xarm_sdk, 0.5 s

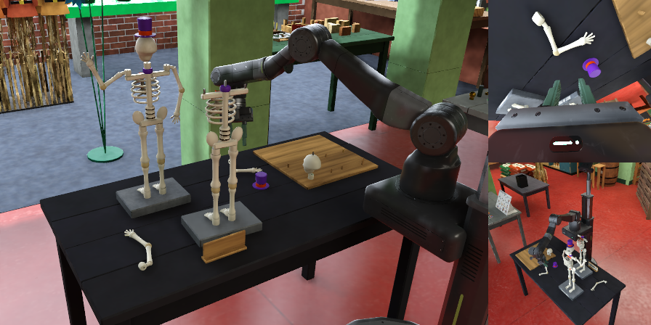R 665 233 123, -42 19 -89, -64 -75 15, 35. Base. Camera -644 1092 814, 74 -50 -44, -55 -83 3
arm.set_servo_cartesian([665.3, 232.5, 123.4, 170.7, 25.8, -44.7])
arm.set_gripper_position(270)
base.move(0.0, 0.0, 0.0)

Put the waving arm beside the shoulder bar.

arm.set_servo_cartesian([709.2, 223.3, 75.8, 179.6, 30.1, -33.6])
base.move(0.0, 0.2, 0.0)
